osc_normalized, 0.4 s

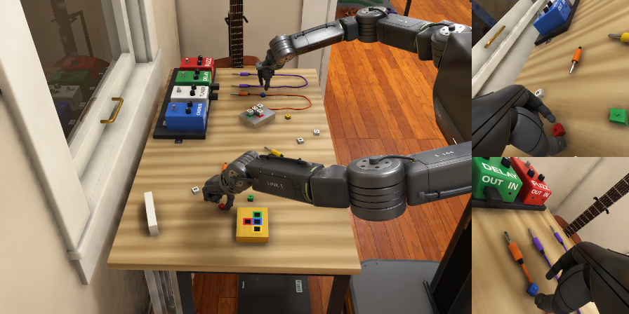R 548 -494 49, 0 -1 -100, 41 -91 1, 13, tips 13 21 104, 12 58 106, 5 37 62, -8 34 56, -18 33 50. L 659 62 19, 0 0 -100, -75 67 0, 14, tips 13 -21 105, 13 -57 106, 5 -37 63, -8 -34 55, -18 -33 50. Base. Camera 580 838 801, 4 -78 -63, -100 -4 -1

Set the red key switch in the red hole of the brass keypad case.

[0.000, 0.000, 0.000, 0.000, 0.000, 0.000, 0.67, 0.000, 0.000, 0.000, 0.000, 0.000, 0.000, 0.000, 0.000, 0.000, 0.000, 0.000, 0.000, 0.000, 0.000, 0.000, -0.002, 0.003, -0.001, 0.000, 0.004, 0.012, 0.66, 0.000, 0.000, 0.000, 0.000, 0.000, 0.000, 0.000, 0.000, 0.000, 0.000, 0.000, 0.000, 0.000, 0.000, 0.000, 0.000, 0.000, 0.000]
